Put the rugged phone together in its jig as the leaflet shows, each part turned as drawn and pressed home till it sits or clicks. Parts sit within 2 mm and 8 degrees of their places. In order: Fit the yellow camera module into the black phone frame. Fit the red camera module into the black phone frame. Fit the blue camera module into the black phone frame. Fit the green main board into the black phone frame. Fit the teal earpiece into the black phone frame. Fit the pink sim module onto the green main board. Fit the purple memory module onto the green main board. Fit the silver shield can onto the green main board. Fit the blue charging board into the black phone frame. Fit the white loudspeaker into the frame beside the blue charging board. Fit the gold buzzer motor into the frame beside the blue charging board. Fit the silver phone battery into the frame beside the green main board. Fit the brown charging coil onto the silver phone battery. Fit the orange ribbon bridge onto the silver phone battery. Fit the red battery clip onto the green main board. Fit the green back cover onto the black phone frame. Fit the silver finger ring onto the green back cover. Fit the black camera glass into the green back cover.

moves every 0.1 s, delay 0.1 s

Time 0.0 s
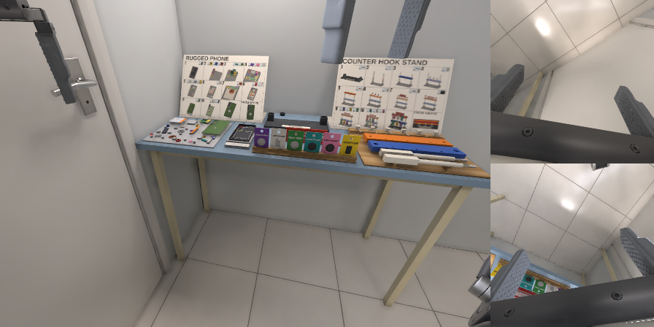C531 R536501313500600500414500449110e593480285 L434513307500600500414500449110e412490246 E469531

hold
R500498500 L500498500
R500494500e500494500 L500494500e500494500
R500489500e500488500 L500488500e499488500
R500484500e501483500 L500483500e499483500
R500479500e500480500 L500479500e500480500
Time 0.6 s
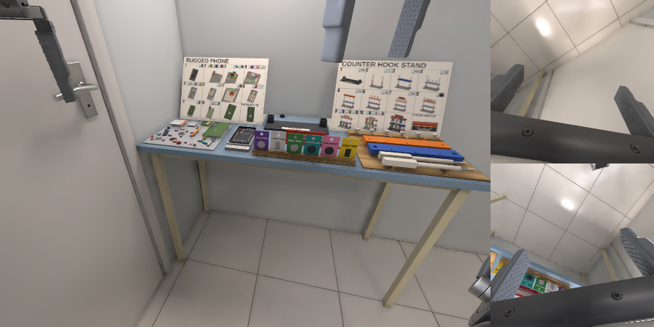C531 R536501313500600500414500449110e593481285 L434513307500600500414500449110e412491246 E469531

R500474500e498477499 L500475500e503477500
R500475500e498478499 L500475500e503477500
R500479500e499480500 L500478500e501479500
R500480500e500480500 L500480500e500480500
R500481500e501481500 L500482500e499481500
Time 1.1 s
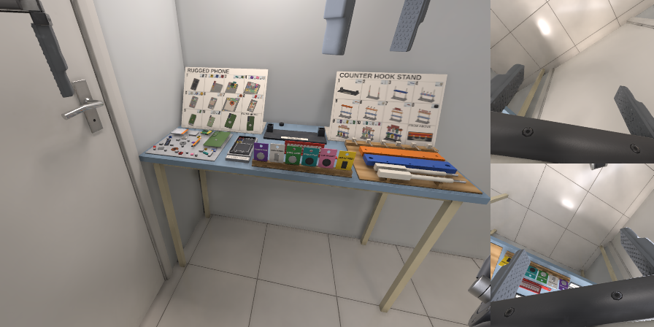C531 R536499313500600500414500449110e593480285 L434511307500600500414500449110e413491246 E469531

R500481500e500481500 L500481500e499481500
R500480500e500480500 L500480500e500480500
R500481500e500480500 L500481500e500480500
R500481500e500481500 L500481500e500481500
R500482500e501481500 L500482500e499482500
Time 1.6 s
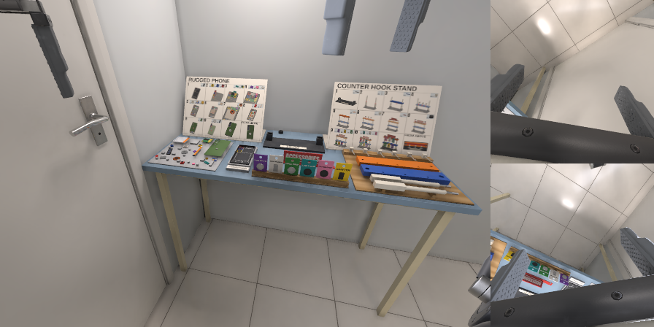C531 R536499313500600500414500449110e593480285 L434511307500600500414500449110e413491246 E469531

R500480500e500480500 L500480500e500480500
R500481500e500480500 L500480500e500480500
R500481500e500480500 L500481500e500480500
R500480500e500480500 L500481500e500480500
R500480500e500480501 L500480500e500480500
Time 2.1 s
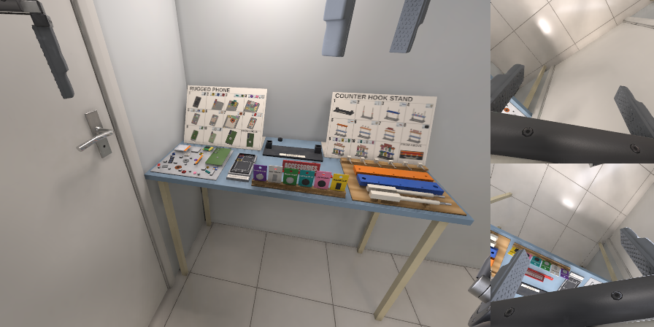C531 R536499313500600500414500449110e593480285 L434511307500600500414500449110e413491246 E469531

R500482500e501481501 L500482500e499481500
R500486500e502483501 L500486500e497483500
R500491500e502488501 L500491500e497488500
hold
hold
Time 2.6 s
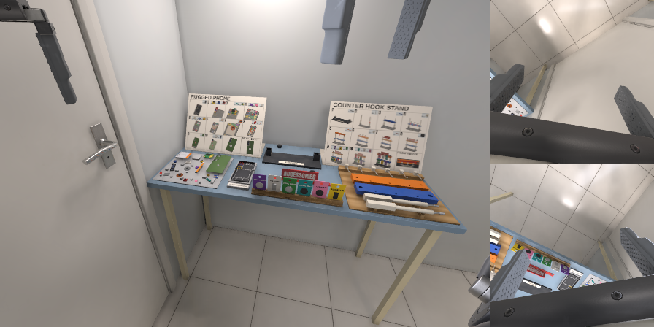C531 R536501313500600500414500449110e593481285 L434513307500600500414500449110e412491246 E469531

hold
L500499500
hold
hold
B502500495
B506500486
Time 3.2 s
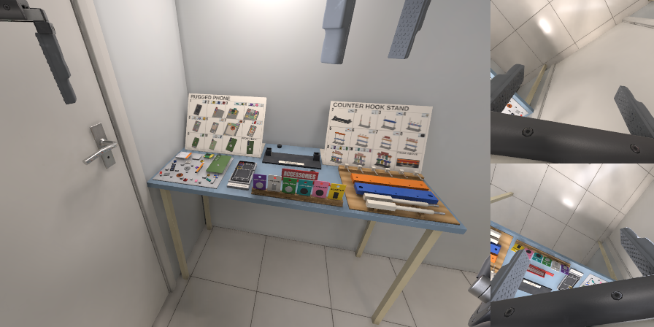C531 R536501313500600500414500449110e593480286 L434513307500600500414500449110e412491246 E469531

R500500501 B510500476
B514500468
L501500501 B517499460
R501500500 B520499452
B523499445
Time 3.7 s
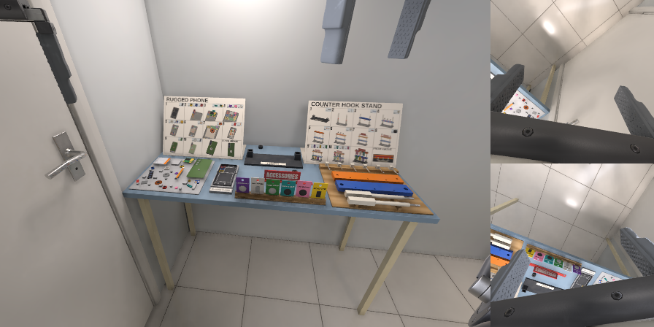C531 R536501313500600500414500449110e593480286 L434513307500600500414501449110e412491244 E469531

B526499439
B528498434
L500500501 B530498429
B532498425
B533498422
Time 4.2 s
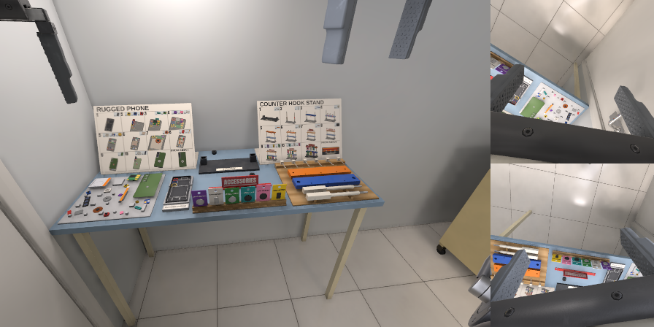C531 R536501313500600500414500449110e592480286 L434513307500600500414500449110e413490242 E469531

B533497421
R501500500 B533497420
B533497421
B533498423
L500500500 B532498426
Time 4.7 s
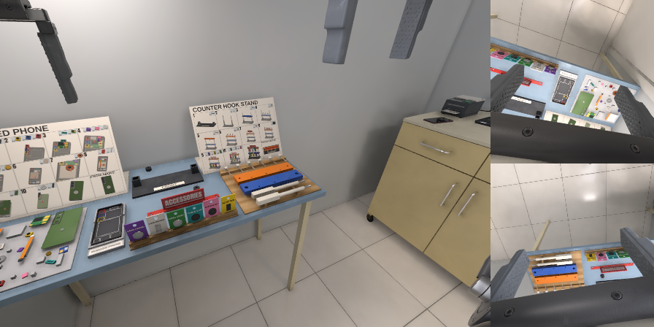C531 R536501313500600500414500449110e593480286 L434513307500600500414500449110e413490242 E469531

B530498429
B527498433
B525499439
B523499446
B520499453
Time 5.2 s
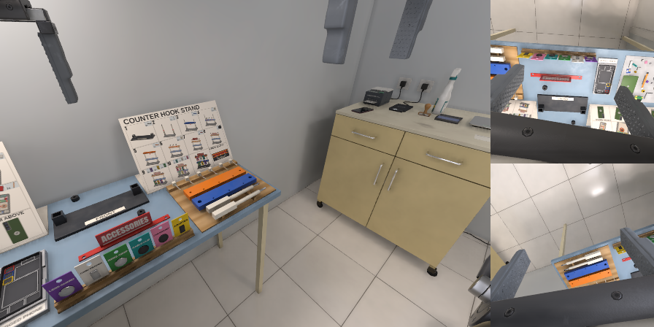C531 R536501313500600500414500449110e593480286 L434513307500600500414500449110e413490244 E469531

R499500500 B517499460
B513500468
B509500477
L499500498 B506500487
hold
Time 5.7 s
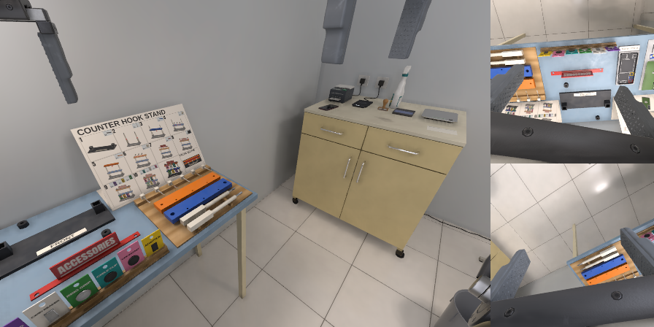C531 R536501313500600500414500449110e593480286 L434513307500600500414500449110e413490246 E469531

R499500500
hold
hold
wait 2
L501500500
L503501501501498498500
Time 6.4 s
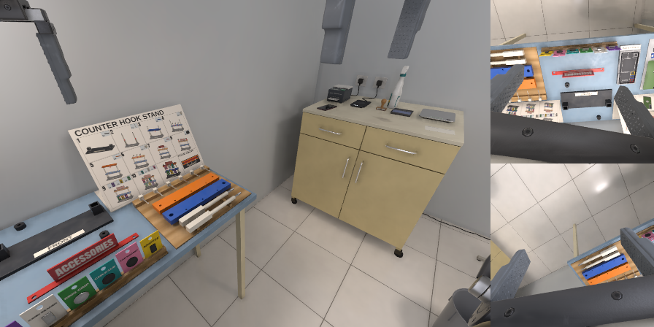C531 R536501313500600500414500449110e593480285 L434513307500600500414500449110e412491246 E469531

L506502503502497496500
L508502504503496493500e496500497
L511503505504494491500e494500495
L514502506504492489500e493501495
L516502506504490487500e492502495
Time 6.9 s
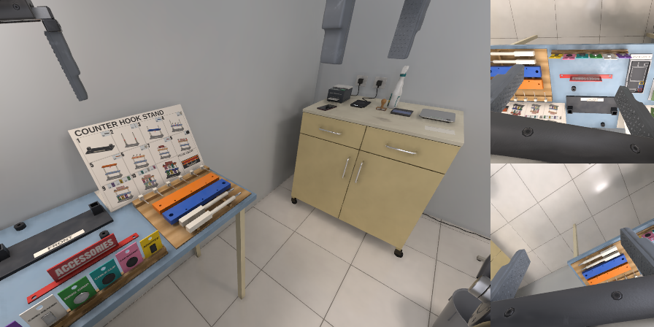C531 R536501313500600500414500449110e593480285 L438514309510599505418511443110e410491245 E469531

L519501507503488484500e492502494
L523498507503486481500e490503492
L525495506502484478500e489503491
L526492506500482475500e488504490
L526488506497480472500e487504489
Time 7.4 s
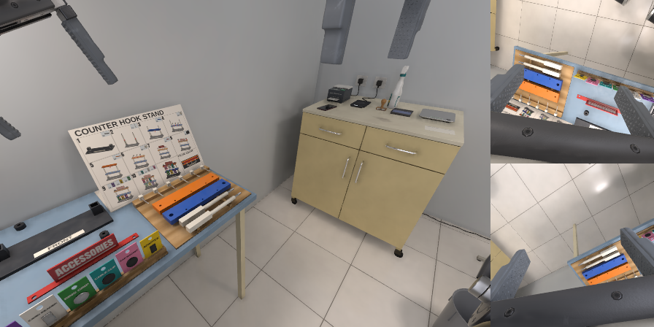C531 R536501313500600500414500449110e593480285 L449513312539591516443538427110e405492241 E469531

L525483506494479469500e486505488
L523479506491477466500e486506487
L519474507488476463500e486507485
L514470507485475461500e485507484
L507468509481475459500e485508484
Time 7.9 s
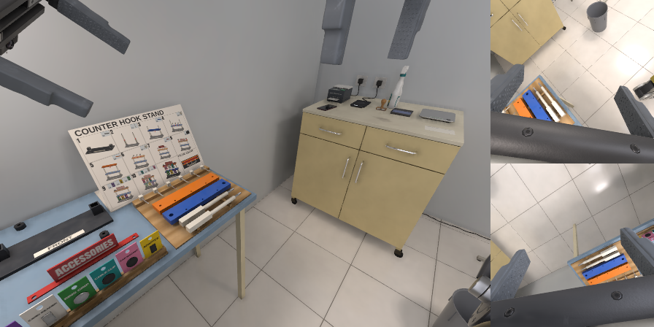C531 R536501313500600500414500449110e593480285 L462503316575558531505542409110e398495235 E469531

L497468511477475456500e486508483
L487469514474475453500e486509482
L478472516471475451500e486509481
L468479517469476450500e487510481
L458489518468476448500e488511481
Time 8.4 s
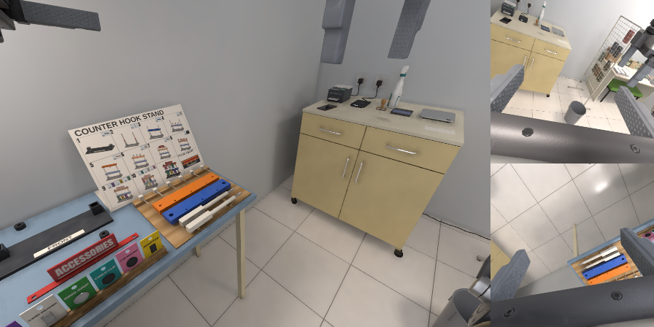C531 R536501313500600500414500449110e593480285 L459486323582507557556468424110e391499225 E469531

L450500518467477447500
L444512516466477446500
L442526511466476445500
L442539505467476446500
L443552498468475447500
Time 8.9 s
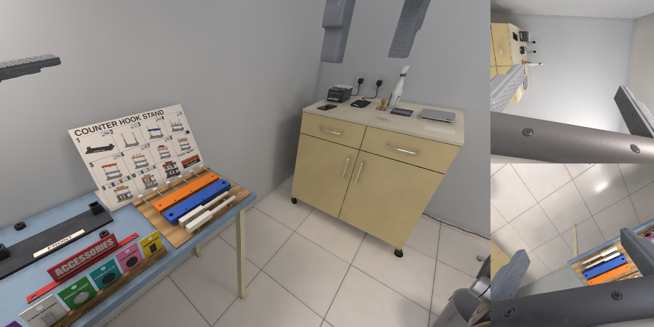C531 R536501313500600500414500449110e593480285 L431489331541489591501401488110e385504214 E469531

L447561489469473449500e493510479
L453569478470472451500e495507478
L459572468471470454500e496507478
L467574459471469458500e497507479
L475573451472469461500e498507479
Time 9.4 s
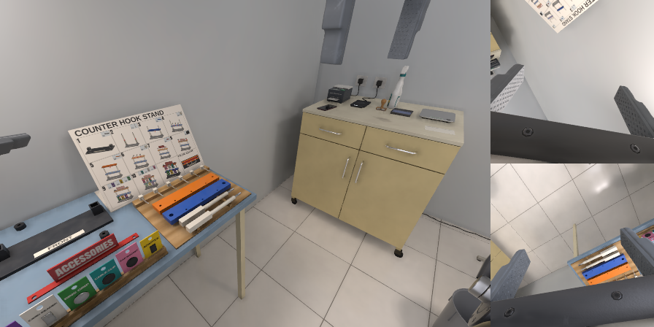C531 R536501313500600500414500449110e593480286 L403524322496530595415449513110e381510202 E469531

L483568445473469465500e499506479
L490562440474469469500e500506481
L497555438475469473500e500505481
L503547437475471477500e501505485
L507539440476474481500e501505487
